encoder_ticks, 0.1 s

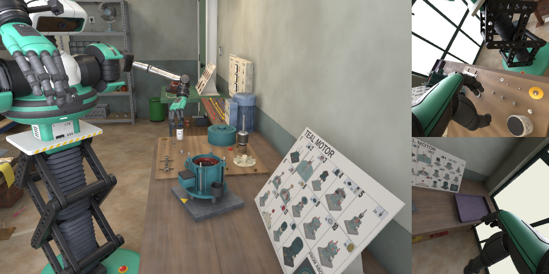R joints 109 60 -69 113 -99 95 -129, 461 -212 424, 0 0 -100, 100 0 0, 96, tips 15 -12 123, 21 106 124, 4 106 125, -13 107 122, -28 104 102. L joints 91 136 -106 110 126 -79 -120, 145 504 114, 17 1 -99, -16 99 -1, 50, tips 15 -15 124, 24 -79 125, 6 -79 126, -10 -40 66, -21 -39 60. Torso joints 304. Base. Camera 1041 -469 539, -56 75 -35, 80 60 0
3289,2735,1257,3337,921,3134,576,96,15,-12,123,21,106,124,4,106,125,-13,107,122,-28,104,102,3078,3590,846,3297,3479,1153,687,50,15,-15,124,24,-79,125,6,-79,126,-10,-40,66,-21,-39,60,304,0,0,2048

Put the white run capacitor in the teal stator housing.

3289,2735,1257,3337,920,3134,576,96,15,-12,123,21,106,124,4,106,125,-13,107,122,-28,104,102,3078,3573,840,3200,3475,1083,580,50,15,-14,124,24,-79,125,6,-80,126,-10,-40,66,-21,-39,59,304,0,0,2048
